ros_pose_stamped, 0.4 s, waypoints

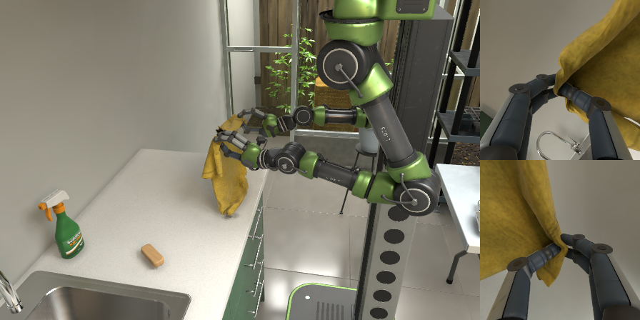R 441 -151 394, 95 13 29, -24 -28 93, 0, tips 0 -5 141, 12 7 144, -12 7 144. L 439 136 448, 92 -13 37, 32 -29 -90, 0, tips 0 4 142, 12 -6 144, -12 -6 144. Base. Camera 104 1168 994, 22 -84 -50, -97 -23 -5
right_pose: {position: {x: 0.4408, y: -0.1505, z: 0.3944}, orientation: {x: 0.445, y: 0.398, z: 0.665, w: 0.448}}
right_gripper: {position: 0.0000}
right_thumb: {thumb_x: 0.0000, thumb_y: -0.0050, thumb_z: 0.1414}
right_index: {index_x: 0.0115, index_y: 0.0074, index_z: 0.1443}
right_middle: {middle_x: -0.0115, middle_y: 0.0075, middle_z: 0.1444}
left_pose: {position: {x: 0.4391, y: 0.1362, z: 0.4483}, orientation: {x: -0.419, y: 0.374, z: -0.686, w: 0.462}}
left_gripper: {position: 0.0000}
left_thumb: {thumb_x: 0.0000, thumb_y: 0.0040, thumb_z: 0.1420}
left_index: {index_x: 0.0115, index_y: -0.0062, index_z: 0.1444}
left_middle: {middle_x: -0.0115, middle_y: -0.0055, middle_z: 0.1443}
base: {forward: 0.0000, left: 0.0000, turn_left: 0.000}

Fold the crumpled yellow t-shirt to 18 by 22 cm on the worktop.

right_pose: {position: {x: 0.4823, y: -0.1507, z: 0.3549}, orientation: {x: 0.479, y: 0.433, z: 0.625, w: 0.439}}
right_thumb: {thumb_x: 0.0000, thumb_y: 0.0161, thumb_z: 0.1284}
right_index: {index_x: 0.0115, index_y: -0.0110, index_z: 0.1344}
right_middle: {middle_x: -0.0115, middle_y: -0.0116, middle_z: 0.1344}
left_pose: {position: {x: 0.4804, y: 0.1362, z: 0.4095}, orientation: {x: -0.461, y: 0.419, z: -0.640, w: 0.451}}
left_thumb: {thumb_x: 0.0000, thumb_y: -0.0189, thumb_z: 0.1269}
left_index: {index_x: 0.0115, index_y: 0.0134, index_z: 0.1337}
left_middle: {middle_x: -0.0115, middle_y: 0.0136, middle_z: 0.1336}
